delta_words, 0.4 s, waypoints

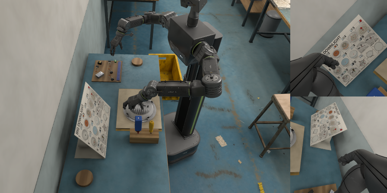R -151 1122 1475, 0 100 0, -63 0 -78, 81, tips 13 -10 103, 20 89 104, 5 89 105, -8 34 55, -18 33 50. L -11 1076 902, 0 100 0, 100 0 -5, 81, tips 13 11 103, 20 -89 104, 5 -89 106, -8 -34 55, -18 -33 50. Base. Camera 1410, 4 74 68, 100 -5 0

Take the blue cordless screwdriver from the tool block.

R right 1 up 1 near 2 tipaway 0t501501500i500500500m499500500r500500500l500500499 L right 1 near 2 tipaway 0t500500500i500500500m500500500r500500500l500500500 B491450543
